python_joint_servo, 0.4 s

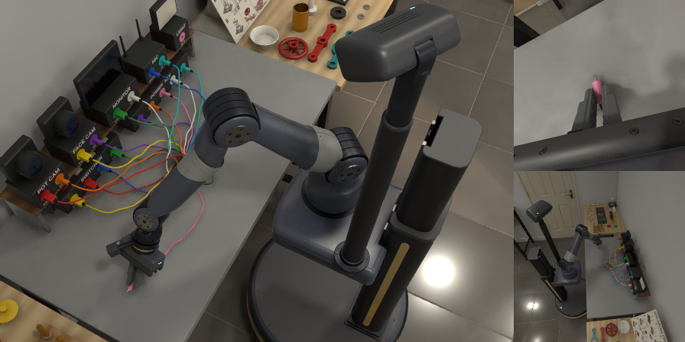R joints -46 52 86 45 23 -73, 403 453 27, 8 49 -87, 99 -16 0, 11. Torso joints 487. Base. Camera -123 783 1320, 26 -50 -83, -88 -47 0
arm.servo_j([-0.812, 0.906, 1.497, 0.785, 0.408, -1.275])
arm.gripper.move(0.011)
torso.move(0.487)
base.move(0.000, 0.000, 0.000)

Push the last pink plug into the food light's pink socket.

arm.servo_j([-0.686, 0.734, 1.651, 0.777, 0.441, -1.294])
arm.gripper.move(0.000)
